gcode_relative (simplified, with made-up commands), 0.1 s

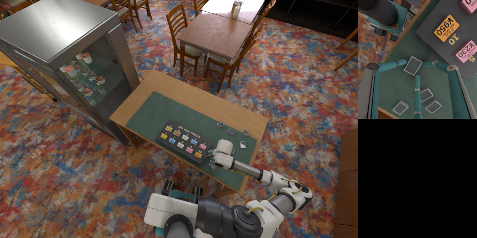R 360 -169 26, -1 0 -100, 99 -10 -1, 49, tips 0 -42 199, 21 12 200, -22 13 200. Base. Camera 47 6 1128, 47 11 -88, 23 -97 0

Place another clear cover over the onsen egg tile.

G91 G1 X0.0 Y0.0 Z0.0 A0.0 B0.0 C0.0 S48.4
